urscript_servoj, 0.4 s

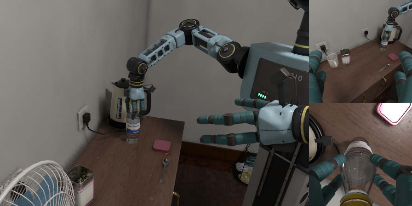R joints 36 105 -60 110 -86 64 107, 332 -502 150, 0 -1 -100, 17 99 -1, 35, tips 19 -30 131, 19 21 130, -19 26 131, -19 -34 131. L joints 49 45 -23 108 -70 72 -123, 481 88 449, 15 -92 -36, -99 -17 1, 112, tips 19 66 131, 19 -66 131, -19 -66 131, -19 66 131. Torso joints 767. Camera 864 367 679, -54 -73 -42, -82 56 8
servoj([0.6349, 1.8341, -1.0551, 1.9209, -1.5072, 1.1243, 1.8754]) # right
rq_move(176) # right
set_thumb([0.019, -0.030, 0.131]) # right
set_index([0.019, 0.021, 0.130]) # right
set_middle([-0.019, 0.026, 0.131]) # right
set_ring([-0.019, -0.034, 0.131]) # right
servoj([0.8555, 0.7892, -0.3993, 1.8879, -1.2176, 1.2519, -2.1407]) # left
rq_move(0) # left
set_thumb([0.019, 0.066, 0.131]) # left
set_index([0.019, -0.066, 0.131]) # left
set_middle([-0.019, -0.066, 0.131]) # left
set_ring([-0.019, 0.066, 0.131]) # left
set_torso([0.767])

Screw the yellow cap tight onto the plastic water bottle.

servoj([0.6241, 1.8193, -1.0552, 1.9441, -1.5301, 1.1146, 1.9150]) # right
rq_move(209) # right
set_thumb([0.018, -0.022, 0.129]) # right
set_index([0.019, 0.010, 0.126]) # right
set_middle([-0.019, 0.015, 0.128]) # right
set_ring([-0.019, -0.022, 0.129]) # right
servoj([0.8571, 0.7869, -0.4016, 1.8850, -1.2190, 1.2521, -2.1415]) # left
